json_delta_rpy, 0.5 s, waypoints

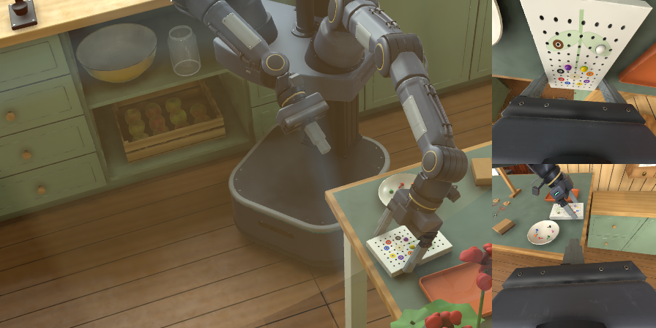R 495 346 896, 40 80 -46, 89 -45 0, 0. L 621 578 801, 41 -26 -87, 54 84 0, 100. Camera 1577 965 2032, -57 -45 -68, -54 84 -10

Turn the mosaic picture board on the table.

{"right": {"position": {"x": -0.1, "y": -0.1, "z": 0.1}}, "left": {"position": {"x": -12.6, "y": -37.4, "z": 1.5}, "rotation": {"roll": -0.1, "pitch": 0.1, "yaw": -18.2}, "grip": 0.82}}
